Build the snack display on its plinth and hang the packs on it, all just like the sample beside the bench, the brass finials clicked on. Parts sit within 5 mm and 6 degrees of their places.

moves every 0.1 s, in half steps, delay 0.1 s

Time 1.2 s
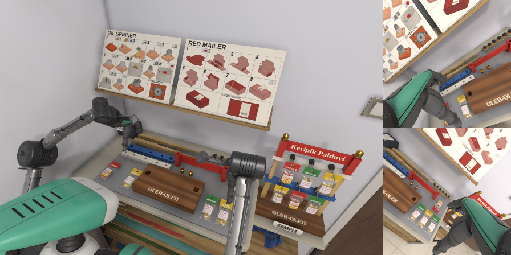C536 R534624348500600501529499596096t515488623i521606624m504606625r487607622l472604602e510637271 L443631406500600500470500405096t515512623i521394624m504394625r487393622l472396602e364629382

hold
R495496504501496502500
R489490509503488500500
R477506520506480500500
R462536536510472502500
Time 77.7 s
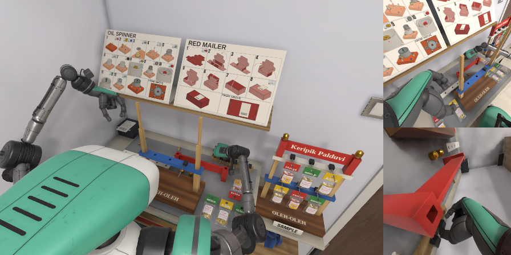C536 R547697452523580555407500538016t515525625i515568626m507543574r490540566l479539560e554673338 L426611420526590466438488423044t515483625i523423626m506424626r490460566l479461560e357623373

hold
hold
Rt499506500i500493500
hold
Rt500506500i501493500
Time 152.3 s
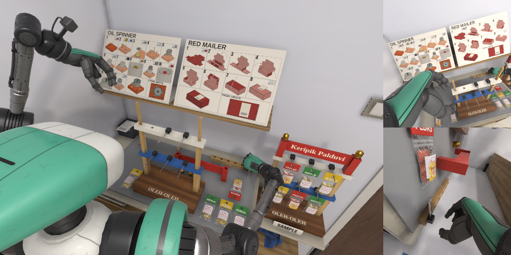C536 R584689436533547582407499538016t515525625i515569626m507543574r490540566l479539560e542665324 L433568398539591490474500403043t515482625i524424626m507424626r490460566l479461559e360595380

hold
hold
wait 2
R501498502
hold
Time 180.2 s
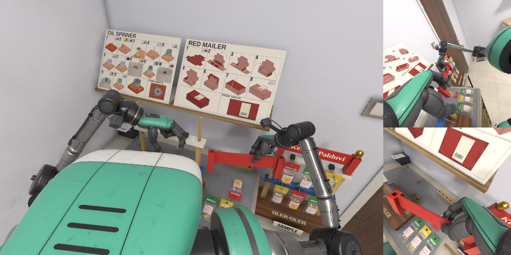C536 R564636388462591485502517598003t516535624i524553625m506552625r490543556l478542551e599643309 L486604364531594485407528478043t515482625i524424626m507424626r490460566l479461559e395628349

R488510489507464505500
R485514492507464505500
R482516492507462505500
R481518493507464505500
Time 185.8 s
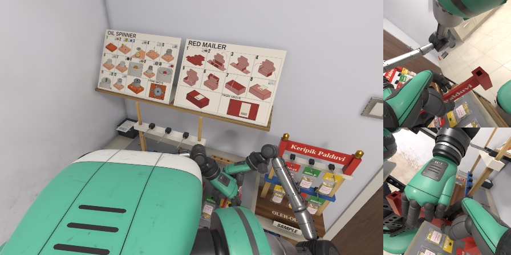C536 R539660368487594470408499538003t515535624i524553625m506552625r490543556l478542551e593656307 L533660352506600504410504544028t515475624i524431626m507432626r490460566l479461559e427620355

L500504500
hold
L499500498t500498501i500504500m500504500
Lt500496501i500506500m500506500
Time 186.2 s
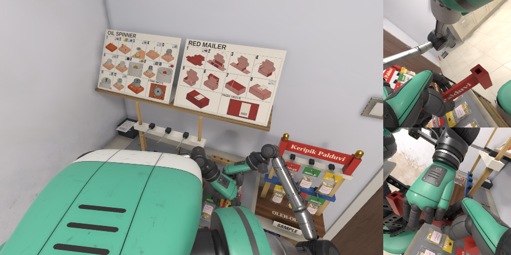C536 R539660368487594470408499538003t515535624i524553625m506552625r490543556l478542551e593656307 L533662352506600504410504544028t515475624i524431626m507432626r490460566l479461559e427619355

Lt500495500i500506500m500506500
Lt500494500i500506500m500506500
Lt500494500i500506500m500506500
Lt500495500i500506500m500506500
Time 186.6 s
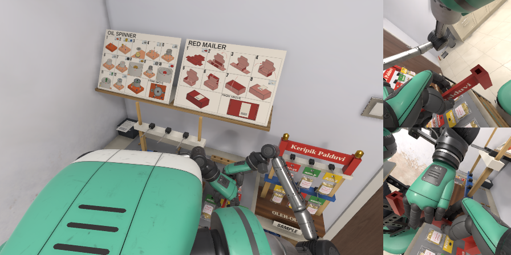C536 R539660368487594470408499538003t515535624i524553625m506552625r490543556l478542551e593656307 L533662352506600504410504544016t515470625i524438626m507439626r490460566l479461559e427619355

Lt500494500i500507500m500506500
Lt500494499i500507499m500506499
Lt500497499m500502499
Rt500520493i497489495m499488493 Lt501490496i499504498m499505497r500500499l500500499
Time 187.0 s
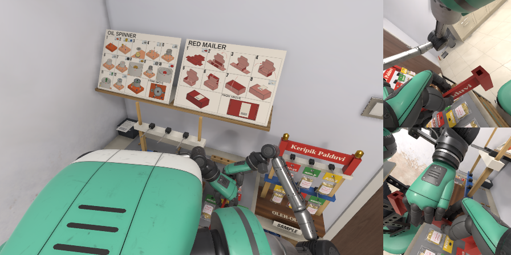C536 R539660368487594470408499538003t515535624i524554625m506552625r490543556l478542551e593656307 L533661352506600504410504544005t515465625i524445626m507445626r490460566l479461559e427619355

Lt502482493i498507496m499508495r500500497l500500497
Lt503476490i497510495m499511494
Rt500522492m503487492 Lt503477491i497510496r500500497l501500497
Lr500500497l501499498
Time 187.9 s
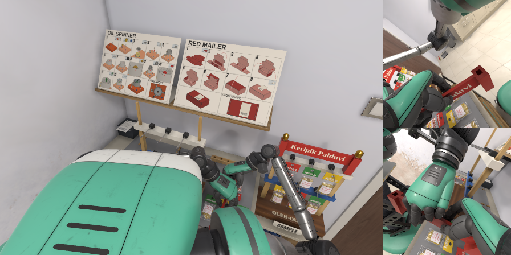C536 R539660368487594470408499538003t515534624i523553625m508551624r490543556l478542551e593656307 L533662352506600504410504544003t515463624i523446625m508445625r490460559l479460554e427619355

hold
Rt499511497i499495498m499495498 Lr500499498l500499499
Rt501500500i500499500m500499500
Rt500499500i500501500m500501500
Rt500499500i500502500m500502500 Lr499499499l500499499
Rt500499499i500503499m500502499
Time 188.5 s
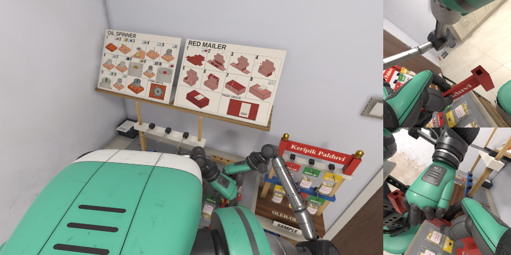C536 R539660368487594470408499538006t515532625i523554625m508552625r490543556l478542551e593656307 L533662352506600504410504544003t515463624i523446625m508445625r490459556l478459552e427619355

Rt500498500i500503500m500503500
Rt500493499i500509500m501511500r500498503l501498502
Rt500492500i500512501m499514501r500499503l500499502
Rt500495500r500498507l500499504
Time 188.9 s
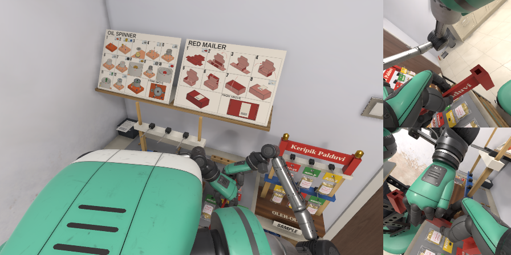C536 R539660368487594470408499538017t515528624i523560625m508560625r490542557l478541552e593656307 L533662352506600504410504544003t515463624i523446625m508445625r490458556l478458551e427619355

Ri501505500r500500504l500499503
Ri501502500m499502500r500499503l501498504
Rt500501500r500500502l501499503
Rr500500502l501499504
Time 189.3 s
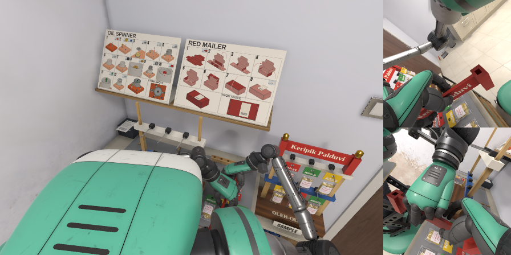C536 R539660368487594470408499538029t515525625i524568625m507568625r490541562l478539556e593656308 L533662352506600504410504544003t515463624i523446625m508445625r490458556l478458551e427619355

Rr500500502l500500502
Rr500500502l500500502
hold
R498496501r500499501
R500492503
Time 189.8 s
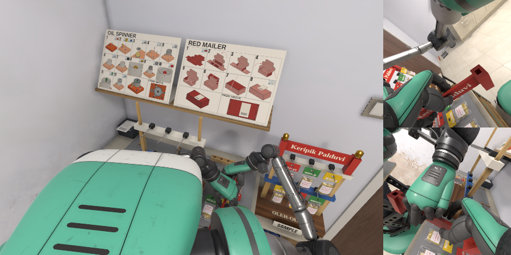C536 R539660368487594470408499538028t515525624i524568625m507569625r490541565l478539559e593656307 L533662352506600504410504544003t515463624i523446625m508445625r490458556l478458551e427619355

R502482506e509482508
R505468509e521460511
R506454513e524446516
R507444517
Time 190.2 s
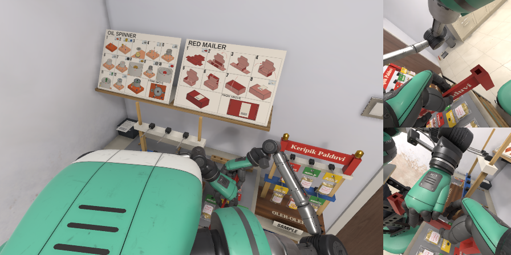C536 R540655370487594470408499538028t515525624i524568625m507569625r490540566l478539560e595651309 L533662352506600504410504544003t515463624i523446625m508445625r490458556l478458551e427620355

R506452516
R502476509
R501494502500500500500
hold
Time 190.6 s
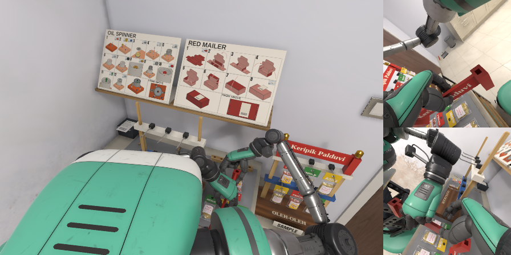C536 R541647373487594470408499538028t515525624i524568625m507569625r490540566l478539560e598643313 L533662352506600504410504544003t515463624i523446625m508445625r490458556l478458551e427620355

R499500498
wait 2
R499500498
R499502498
R499500498
hold
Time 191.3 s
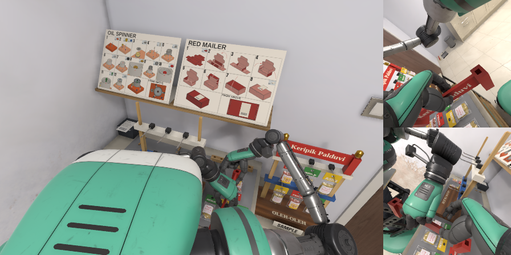C536 R541647372487594470407499538028t515525624i524568625m507569625r490540566l478539560e598643313 L533662352506600504410504544003t515463624i523446625m508445625r490458556l478458551e427620355

hold
R505480506504502502500
R512458514508502506500 L500496500
R524434521516506512500 L501486504498492501500e500476500
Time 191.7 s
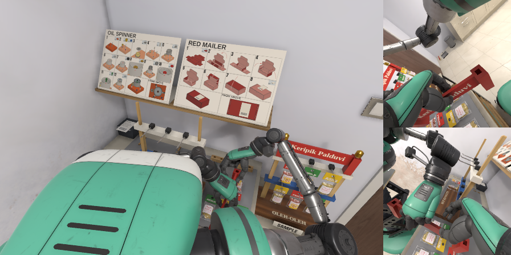C536 R542644373485595472408497539028t515525624i524568625m507569625r490540566l478539560e598642313 L533662352506600504410504544003t515463624i523446625m508445625r490458556l478458551e427620355

R535418528523510517500 L505468512498484501500e500454500
R541410528526510520500 L510440523498478501500e506444498
R543408528526510520500 L515414532498474501500e512430492
R544406526527510519500 L519400534498472501500e517412486
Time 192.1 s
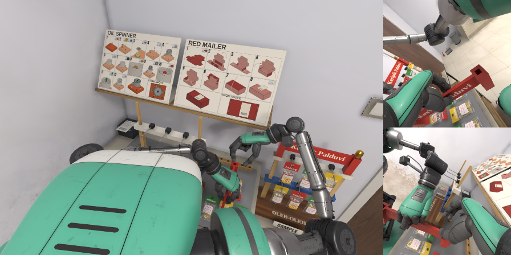C536 R549627380472595489412478542028t515525624i524568625m507569625r490540566l478539560e598641315 L534652356504600503405503532003t515463624i523446625m508445625r490458556l478458551e427612355

R544408523527510519500 L518398532500472500500e520406477
R543408518527510519500 L516396531500472500500e516416473
R537414512526508517500 L514398528499470498500e513426470
R528432508519506513500 L511396528500468497500e515426466
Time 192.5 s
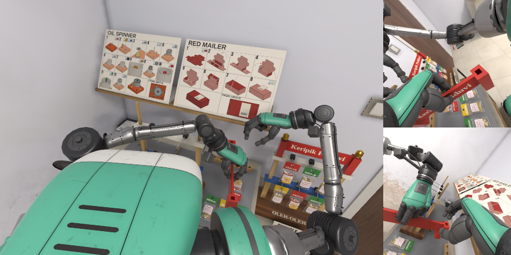C536 R558607385458590511420458542028t515525624i524568625m507569625r490540566l478539560e599636317 L538630363503600502401503511003t515463624i523446625m508445625r490458556l478458551e431593350

R517456504512506508500 L507396529503468497500e514434464
R507478502508504503500 L500398527503466497500e508442464
L491402526502464496500e505448466
L481406527502462496500e499452466
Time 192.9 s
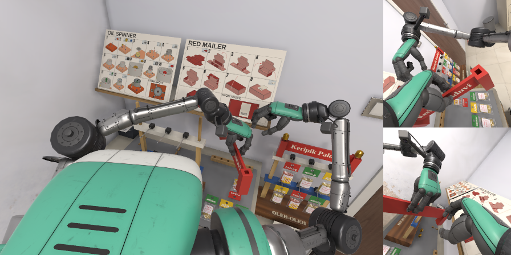C536 R561598386454587520423450541028t515525624i524568625m507569625r490540566l478539560e600633318 L539608369504600504401505486003t515463624i523446625m508445625r490458556l478458551e434579343

L474412528502462496500e498456467
L465418530502464499500t504478491i498509496m498512494r500499500e494462468
L457424533502464499500e492464470
L448430535502462499500
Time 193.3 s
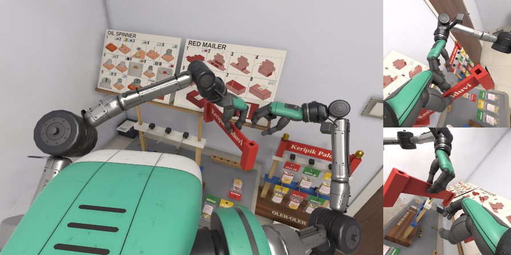C536 R561598386454587520423450541028t515525624i524568625m507569625r490540566l478539560e600633318 L533590376505600506409507459003t515463624i523446625m507446625r490458556l478458551e433569336

L442434537502462499500
L435438541501464502500
L428444545501464502500
L422450550500462500500
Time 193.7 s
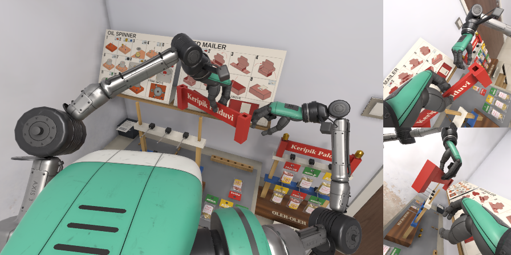C536 R561598386454587520423450541028t515525624i524568625m507569625r490540566l478539560e600633318 L520576384503600508424507436003t516463624i523445625m507446625r490457556l478458551e431564331

L419456550498464501500
L414466554497464503500t502479492m498511494
L413478555497464503500
L416498555498466504500
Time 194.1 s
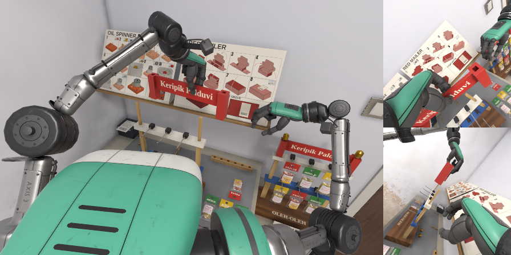C536 R561598386454587520423450541028t515525624i524568625m507569625r490540566l478539560e600633318 L502568396501600506444506417003t516463624i523445625m507446625r490457556l478458551e428562329

L424516550498468504500
L448530535498476501500
L475536517498486501500
L491524505501494502500
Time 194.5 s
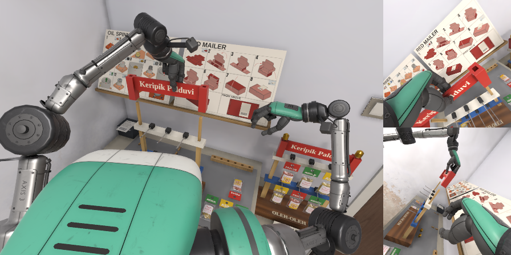C536 R561598386454587520423450541028t515525624i524568625m507569625r490540566l478539560e600633318 L488572405498600505463504407003t516463624i523445625m506446625r490457556l478458551e423563330

L500506500501498502500
hold
hold
Lt501479491m499510494
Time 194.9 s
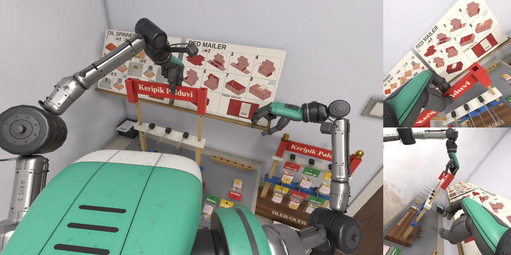C536 R561598386454587520423450541028t515525624i524568625m507569625r490540566l478539560e600633318 L487574406498600505464504407003t516463624i523445625m506446625r490457556l478458551e421563331

hold
L499500498500502500500
L500500500500506500500
L501500502500508500500
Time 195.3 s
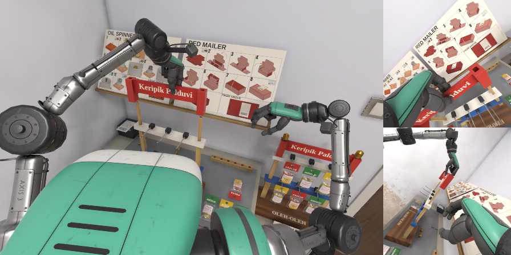C536 R561598386454587520423450541028t515525624i524568625m507569625r490540566l478539560e600633318 L487574406498600505463504407003t515463624i523445625m506446625r490457556l478458551e421563331

L501500502500510500500
L501500502501510502500
L501500502501510502500
hold
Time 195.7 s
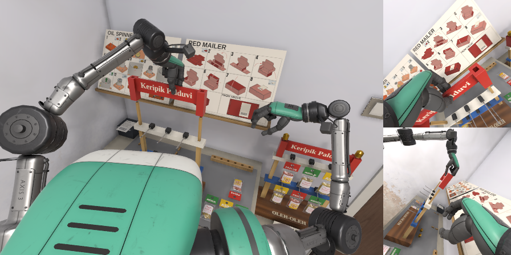C536 R561598386454587520423450541028t515525624i524568625m507569625r490540566l478539560e600633318 L488574406497600506456504410003t515463624i523445625m506446625r490457556l478458551e420564332

hold
hold
L499506498500498497500
L500510497502496496500t501480492m499510495
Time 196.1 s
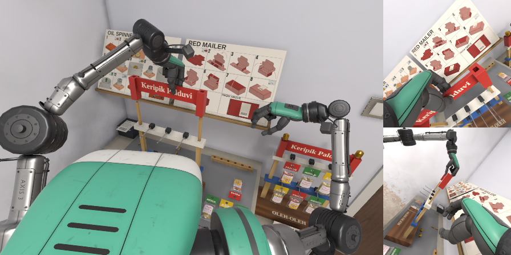C536 R561598386454587520423450541028t515525624i524568625m507569625r490540566l478539560e600633318 L488574406498600506455504411003t515463624i523445625m506445625r490457556l478458551e420564332

L499508498
hold
hold
hold
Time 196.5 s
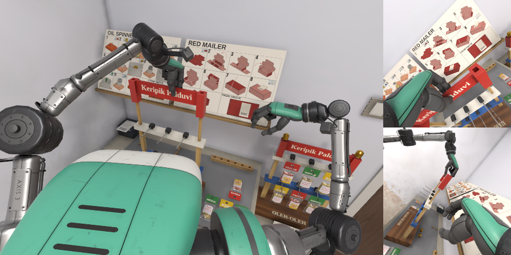C536 R561598386454587520423450541028t515525624i524568625m507569625r490540566l478539560e600633318 L488576406499600506457505410003t515463624i523445625m505445625r490457556l478458551e418564332

L502500499
L502500499500498500500
L502504499
L502508499
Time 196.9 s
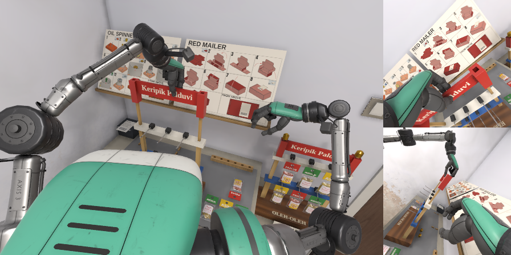C536 R561598386454587520423450541028t515525624i524568625m507569625r490540566l478539560e600633318 L488576406499600506457505410003t515463624i523445625m505445625r490457556l478458551e418564332

L500510500
L498508501
hold
L499502498
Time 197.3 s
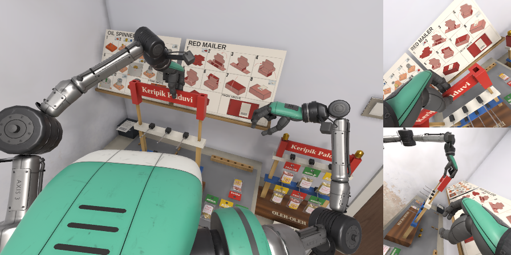C536 R561598386454587520423450541028t515525624i524568625m507569625r490540566l478539560e600633318 L488578406499600506457505410003t515463624i523445625m505445625r490457556l478458551e417565332

hold
Lt500480492i498511496
L500500500
L500514500
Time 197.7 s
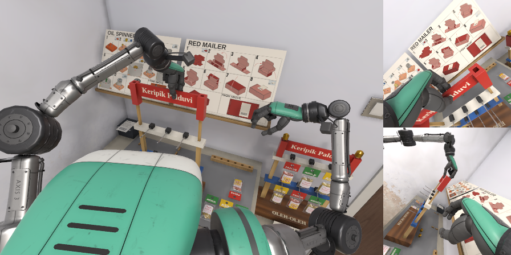C536 R561598386454587520423450541028t515525624i524568625m507569625r490540566l478539560e600633318 L488579406499600506457505410003t514463624i523445625m505445625r490457556l478458551e416565332

L500532500
L500550500
L499562498
L499566498
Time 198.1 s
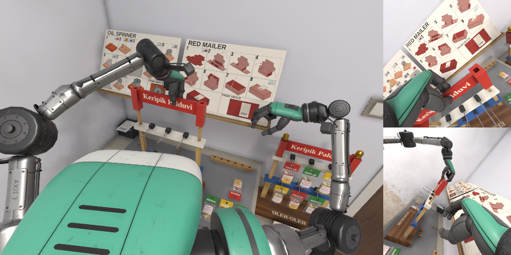C536 R561598386454587520423450541028t515525624i524568625m507569625r490540566l478539560e600633318 L488587406499600506458505410003t514463624i523445626m505445625r490457556l478458551e413566333

L499564498502500499500e474510504
L500556500e481506503
L500542500
L500530500
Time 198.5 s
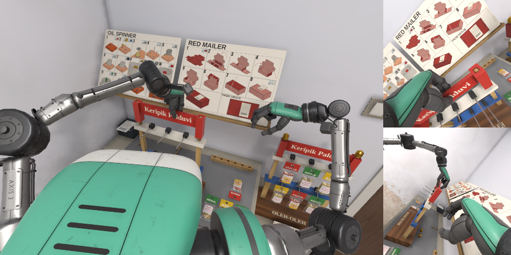C536 R561598386454587520423450541028t515525624i524568625m507569625r490540566l478539560e600633318 L488600406500600507458506410003t514463624i523445626m505445625r490457556l478458551e407568334

L499522498
L499512498
hold
hold
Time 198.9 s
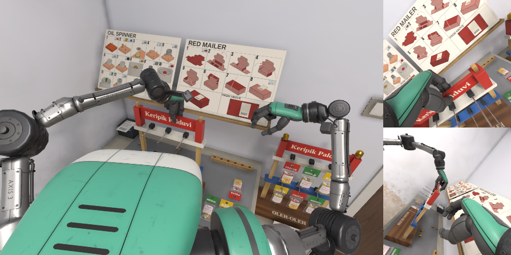C536 R561598386454587520423450541028t515525624i524568625m507569625r490540566l478539560e600633318 L488604406500600507458506410003t514463624i523445626m505445625r490457556l478458551e406570335

Lt500481493
Lt500491497i499505498m500505498
Lt500500499i500499500m500499500
L500500500t500501500
Lt500501500i500498500m500498500
Lt500501500i500498500m500498500
Lt500503500i500497500m500497500
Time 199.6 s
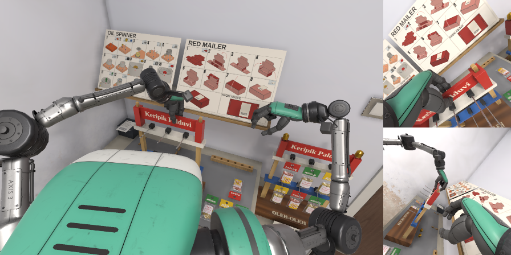C536 R561598386454587520423450541028t515525624i524568625m507569625r490540566l478539560e600633318 L488604406500600507458506410007t514465624i523443626m505444626r490457556l478458551e406570335

Lt500504500i500496500m500496500
Lt500502500i500496500m500496500r500501502l500501502
Lt501501500m501497500r500501504l501502503
Ll501502505
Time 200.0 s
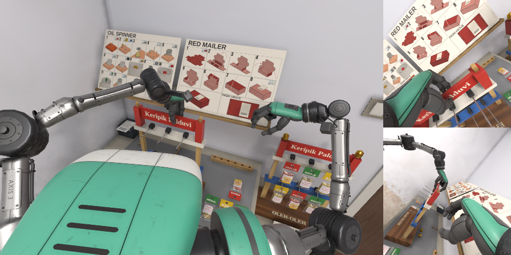C536 R561598386454587520423450541028t515525624i524568625m507569625r490540566l478539560e600633318 L488604406500600507458506410014t514468624i523439626m505440625r490457556l478458551e406570335

Lr500501506
hold
Lr500501505l500500502
Lr500501503
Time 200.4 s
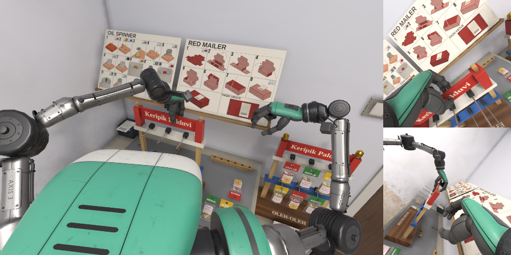C536 R561598386454587520423450541028t515525624i524568625m507569625r490540566l478539560e600633318 L488604406500600507458506410015t515468624i523438626m506438626r490459563l479461556e406570335

Lr500500502l500500502
Lr500500501
Lt500501501m501499500
R500504497500498500500 L500486500t500505501i500495500m501495500l501500501
R498512494499496498500 L500468497t500505500
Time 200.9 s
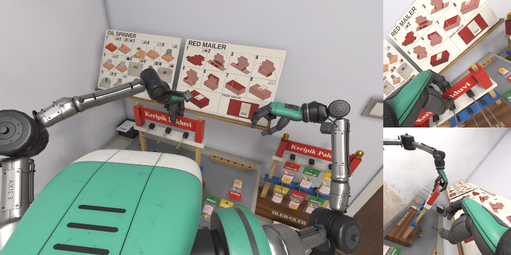C536 R561598386454587520423450541028t515525624i524568625m507569625r490540566l478539560e600633318 L488604406500600507458506410016t515469624i523438626m506438626r490460566l478461558e406570335

R486538496499496496500 L500448494m500496500
R471574504500496494500 L499436493500502500500e515486490
R462596512500498494500t500496500i500504500m500504500 L477448483497510497500e484492488
R459600517499498496500 L446472465493522495500e434510486
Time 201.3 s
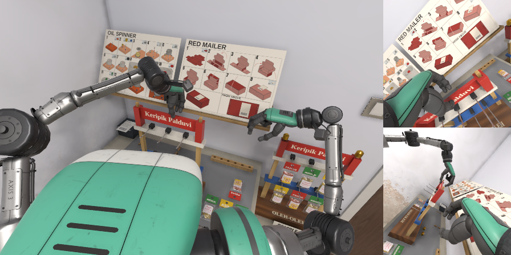C536 R558607386456588519421452539028t515525624i524568625m507569625r490540566l478539560e597641318 L488594405500600507457506410025t515473624i523433626m507433626r490460566l479461559e408568334

R457598521500498494500 L418502455493528492500e399526482
R456598523501496492500 L410528451494528490500e387542477
R459598526501496492500 L411542450494528490500e388554473
R463596530502498493500 L415548452496528490500e394562467
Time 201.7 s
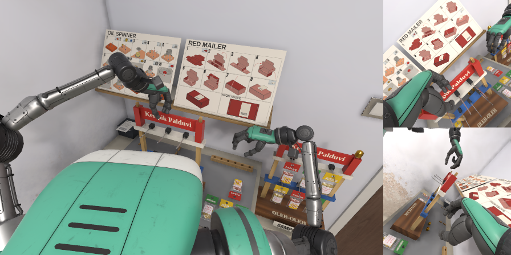C536 R549629391460590518418456537036t515522625i524572625m507573625r490540566l478539560e592654316 L474593396506600502442505419026t515473624i523433626m507433626r490460566l479461559e389572330

R464596534502498493500 L418552452498526489500e399568458
R462596536501496492500 L420554451499524487500e408572450
R460594540501496489500 L418554452502524487500e417576442
R459590544501496489500 L418554452504524486500e428574433
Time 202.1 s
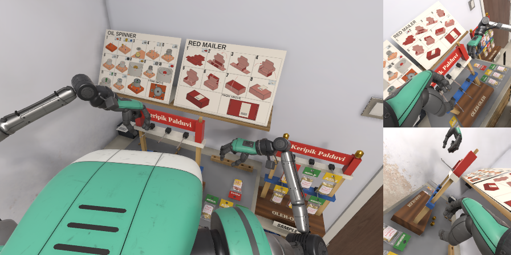C536 R541651398464592517415461535036t515521625i524572625m507573625r490540566l478539560e588660314 L456604386515599500428511431026t515473624i523433626m507433626r490460566l479461559e368587321

R459588547501496489500 L435544459502520487500
R457586551502494487500 L455532470501516492500
R455582555502494487500 L476518484500510494500
R454578559501492486500
